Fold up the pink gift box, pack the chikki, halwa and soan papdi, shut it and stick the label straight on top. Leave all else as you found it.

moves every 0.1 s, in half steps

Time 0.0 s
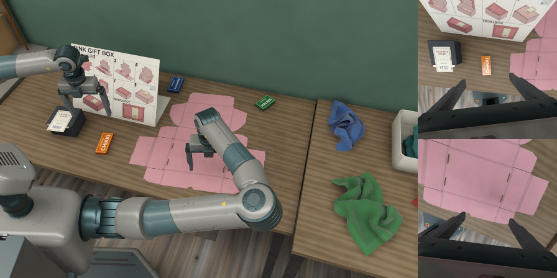C552 R492772430500600500600500496128e524698351 L379747477500600500600500496128e295691465

R498498498 L498498498
R498494498 L498496498
R498486498e502490504 L498486498e504490500
R498472498e502476504 L498474498e502476500
R498458498e502460504 L498456498e502460502
R498442498e502448504 L498444498e502448500
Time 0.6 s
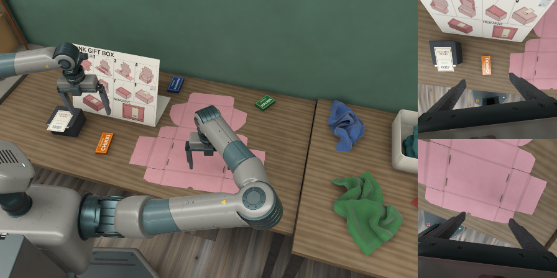C552 R492769430500600500600500496128e524695351 L379743477500600500600500496128e295688465

R498430498e500442502 L498430498e504440500
R498428498e500440502 L498428498e504438498
R498432498e500442502 L498432498e504440500
R498436498e502444504 L498436498e502442500
R498438498e502444504 L498438498e502442500
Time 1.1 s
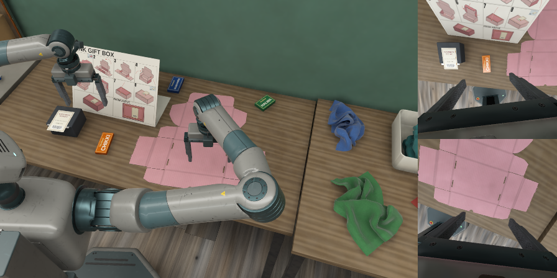C552 R492757430500600500600500496128e523684351 L379731477500600500600500496128e295676465

R498440498e502444504 L498440498e502444502
R498436498e502442504 L498438498e502442500
R498440498e502442504 L496440498e502444502
R498436498e502442504 L496438498e502440500
R498438498e502442504 L496438498e502442500
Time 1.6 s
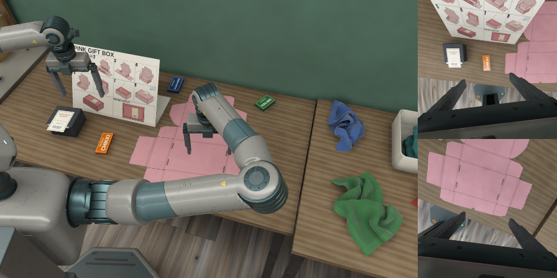C552 R492745430500600500600500496128e523672351 L379719477500600500600500496128e295664465

R498440498e502444504 L498440498e504442500
R498440498e502444504 L498440498e504444502
R498440498e502442504 L498440498e504444502
R498438498e502442504 L498438498e504442502
R498440498e502442504 L498442498e502442502
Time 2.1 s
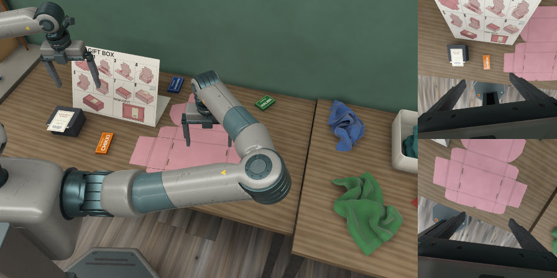C552 R492734430500600500600500496128e523661351 L379708478500600500600500496128e295653465

R498448498e504446504 L498450498e502446504
R498462498e504458504 L498464498e502460504
L498478498
hold
hold
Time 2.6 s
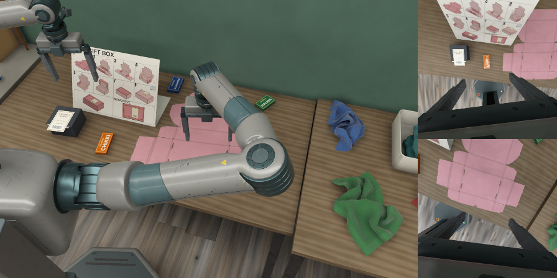C552 R492727430500600500600500496128e524653351 L379701478500600500600500496128e295645465

hold
hold
B499498500
B497491498
B493482496
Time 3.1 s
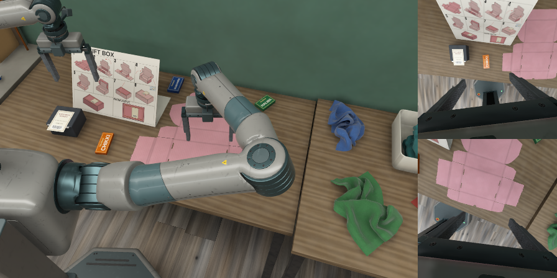C552 R494727429500600500600500496128e525653350 L380701477500600500600500496128e297645465

B490472495
B487463494
B484455492
B481449490
L498498498 B479445489
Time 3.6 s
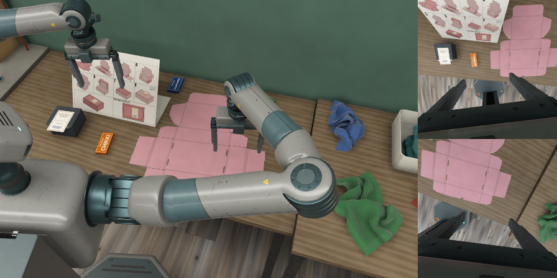C552 R518727416500600500600500493128e544653338 L406701467500600500600500493128e319645458

B478440489
B477437488
B476435488
B475435488
B476436488
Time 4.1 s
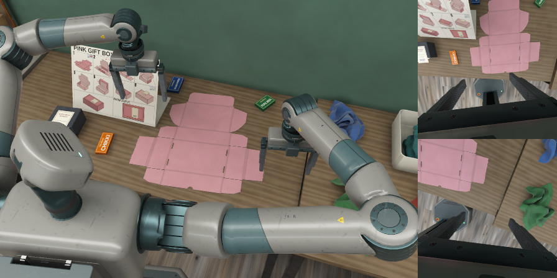C552 R553727395500600500599500489128e576653317 L444701451500600500599500489128e356645446

B477438488
R494496497 B479442489
B481447490
B483454491
B485461492
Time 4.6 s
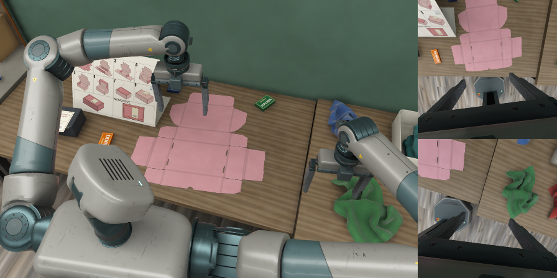C552 R582727376499600500599501485128e603653297 L475701436500600500599500485128e388645435

B488469494
B492478496
B496487498
hold
hold
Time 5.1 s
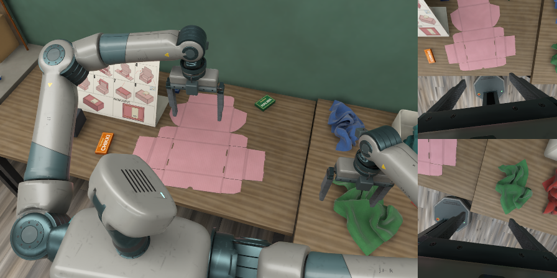C552 R590727371500600500599500484128e612653289 L484701432500600500599500484128e399645430

hold
hold
hold
hold
hold
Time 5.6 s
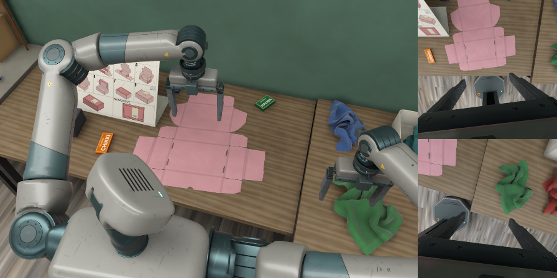C552 R590727371500600500599500484128e612653289 L484701432500600500599500484128e399645430

hold
hold
hold
hold
hold
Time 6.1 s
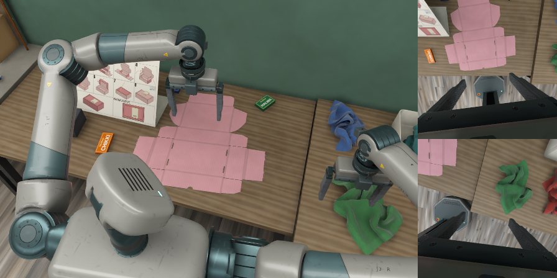C552 R590727371500600500599500484128e612653289 L484701432500600500599500484128e399645430

hold
L498500496
L501502492496498498500
L503504486493496493500e496504502
L508506479489492491500e492502501
L510508473485490489500e488506503
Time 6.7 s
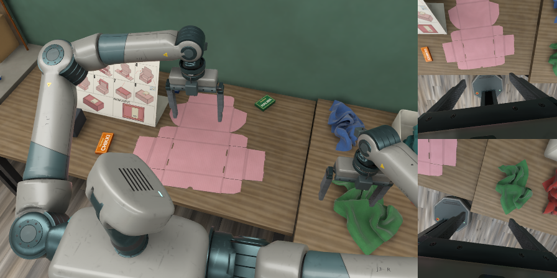C552 R590727371500600500599500484128e612653289 L484702431502600497599498486128e398646430

L515508463479486486500e486506503
L520508458475484484500e482512504
L524508452470480479500e478512504
L529506446466476479500e473514506
L531500443460470476500e469514505
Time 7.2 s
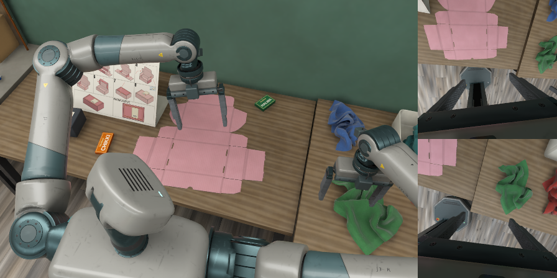C552 R590727371500600500599500484128e612653289 L489704423514597481599486498128e395647431

L536492439456466476500e467516505
L542484439450460473500e463518505
L545476442446456473500e459520504
L549466448440450473500e455522504
L550456458436446474500e453524504
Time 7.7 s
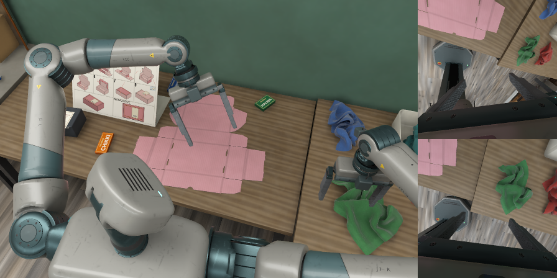C552 R590727371500600500599500484128e612653289 L497701412537583458592475530128e387649431

L553446473430440476500e451526504
L553438491426434477500e449528503
L551434511420428479500e446528501
L549432537415422480500e444528499
L541436562411418484500e440528497
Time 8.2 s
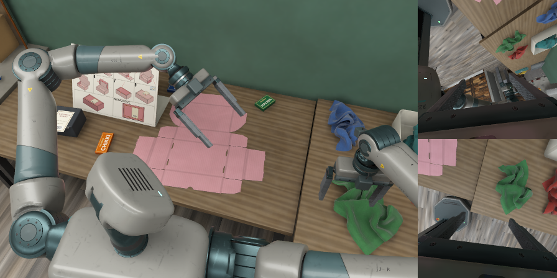C552 R590727371500600500599500484128e612653289 L507690410568551448565490575128e377653432

L532444593409414486500e440532497
L517456618405410489500e438534494
L503476645402408493500e436532492
L481502665398404495500e437534490
L460530681396402499500
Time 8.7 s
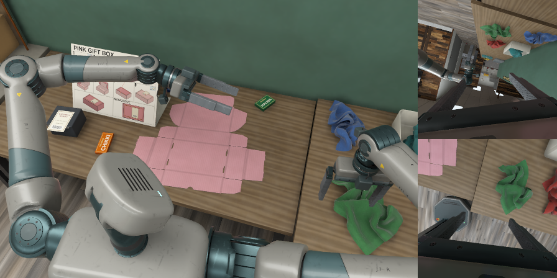C552 R590727371500600500599500484128e612653289 L512683432595521475514544589128e365659430

L433564687395398503500
L407596686395396507500
L378628676395396509500
L351660657394394513500e438534480
L326686629394394515500
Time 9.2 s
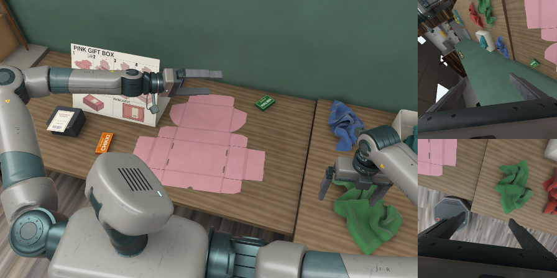C552 R590727371500600500599500484128e612653289 L495701468593526527466589530128e353665427

L307704595394394519500
L296708560392392518500
L295700528392388516500
L311672503395386511500
L340634490403388503500
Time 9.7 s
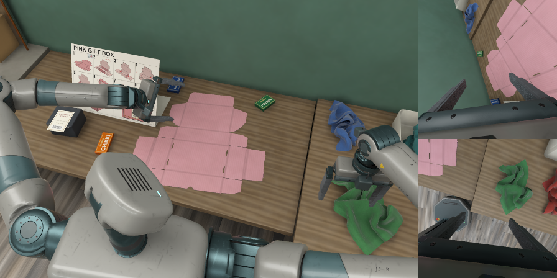C552 R590727371500600500599500484128e612653289 L459739482557565550469573440128e342671423

L375594483414394498500e504500502
L405564479426398495500e517496510
L426544479436404494500e523492512
L440530475444408493500e523494512
L446524471450412495500
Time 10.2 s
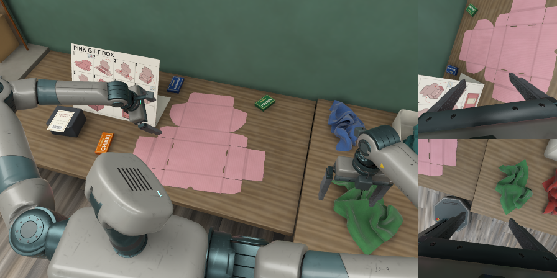C552 R590727371500600500599500484128e612653289 L439754479528588539525532409128e343671424

L453518468454416496500
L457514464456420498500
L461510460460426500500
L466506459464430503500
L470502459468436503500
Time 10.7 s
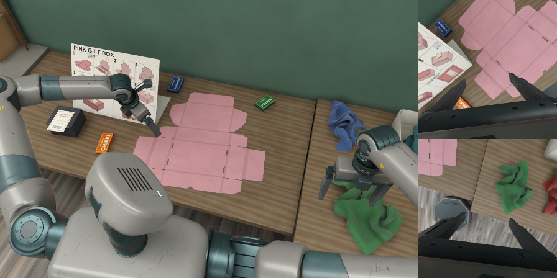C552 R590727371500600500599500484128e612653289 L431757472513597523570507429128e346670425

L474500459472442503500
L477498462473448506500
L479496464475452506500
L483494468479458506500
L485494470482464504500
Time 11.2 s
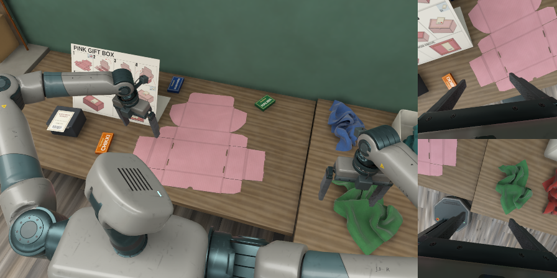C552 R590727371500600500599500484128e612653289 L427757465504600508591500458128e348669426

L488494475486470505500
L490494479488476505500e506506505
L491496483492482503500
L493498487494488501500
hold
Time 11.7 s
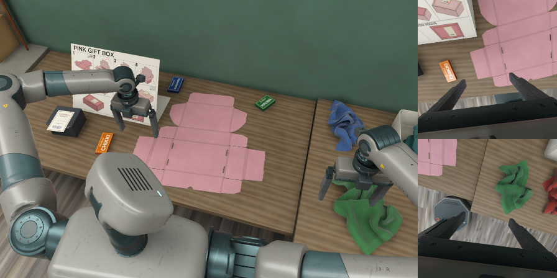C552 R590727371500600500599500484128e612653289 L425756462500600501596500473128e349669427

L496498496
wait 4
L496498498
hold
hold
hold
L498498498
Re510522505
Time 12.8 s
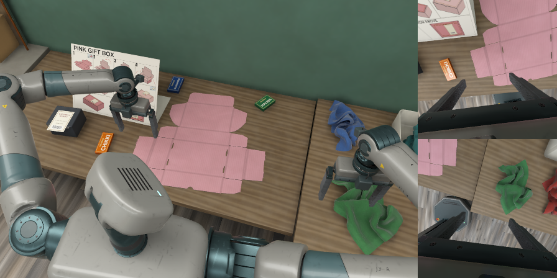C552 R590727371500600500599500484128e612653289 L425756461500600500597500474128e349670426

Re517546508
Re525572510
Re527582514
Re525582516 L498498498
Re522578518
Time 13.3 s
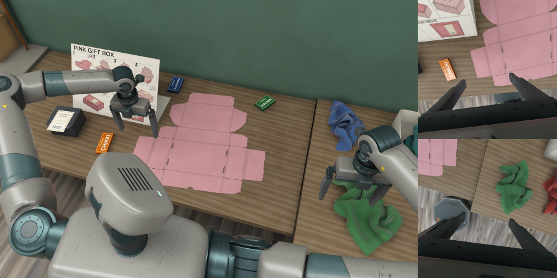C552 R590727371500600500599501484128e616664290 L425756461500600500597500474128e349670426

Re518570522
Re516566522
Re514560521
Re512556519
hold
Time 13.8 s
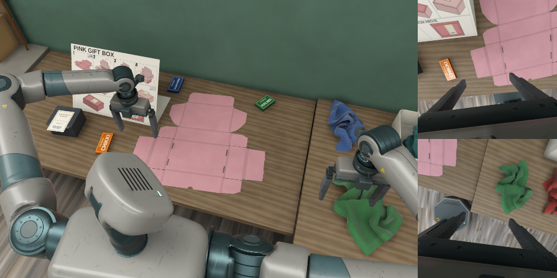C552 R590727371500600500599500484128e618675292 L425756461500600500597500474128e349669426

Re508542519
hold
Re507532517
hold
Re507528515
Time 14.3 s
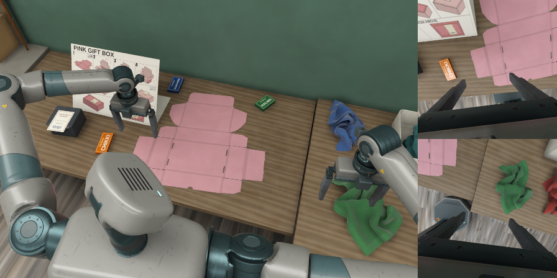C552 R590727371500600500599500484128e619680294 L425756461500600500597500474128e349669426

hold
hold
Re505516512
hold
hold
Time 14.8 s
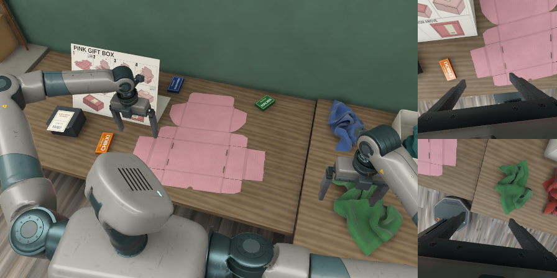C552 R590727371500600500599500484128e620683295 L425756461500600500597500474128e349669426

Re505512510
hold
hold
Re501512510 Le500502502
hold
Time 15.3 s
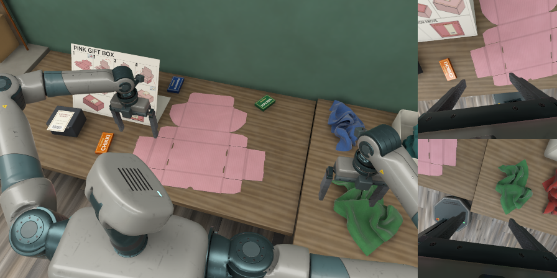C552 R590727371500600500599500484128e620685296 L425756461500600500597500474128e349670426

hold
R479518534500500500460 L501512512500500500460
R460538569500498500460 L501526528500500500460
R443554599500498500460e507508619 L504538543500500502460e517522512
R438562613 L503544551500500500460e534524521
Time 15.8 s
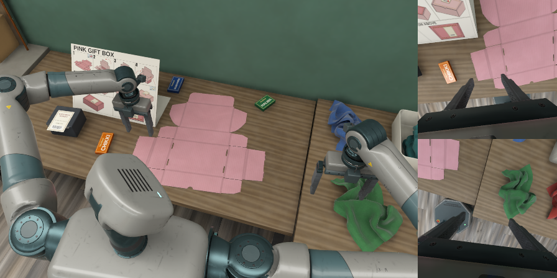C552 R585733381499600499599500485128e621687305 L425760465500600500597500474066e350672428

R435562615502498500500 L505542551500500500460e536526521
R435562615502498498460 L506540549502500500460
R436562613502496498460 L504540549502500500460
R435562615502498500460 L504542549
R435564615502498500460 L504544549
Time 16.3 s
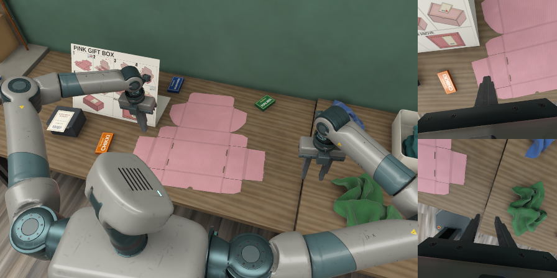C552 R574745403500600499599500486030e620689331 L427768475500600500597500474000e356677431

R435564617502498500460e464524631 L505542551
R435564615502498500485e458526627 L506542549
R435564615502498500500e453526624 L506542549
R435564615502498500500 L504542549
R435564615502496500500 L506542549
